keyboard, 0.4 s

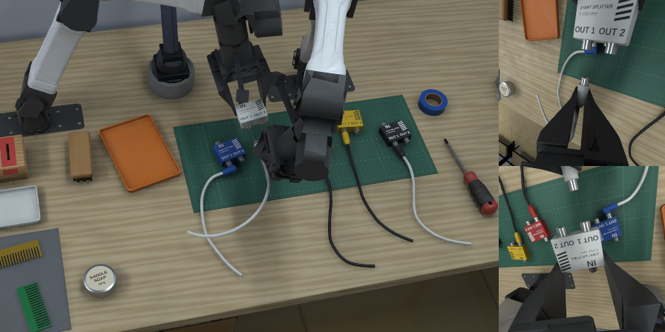R 92 1230 1048, 21 97 -8, -95 18 -26, 54. L 114 1235 947, -44 90 8, 88 41 23, 13. Camera 1374, 6 80 59, 100 -8 0

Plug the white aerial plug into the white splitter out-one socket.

R> a76 r7 s20 j2 x10 L> a81 r3 s12 i4 j2 x10
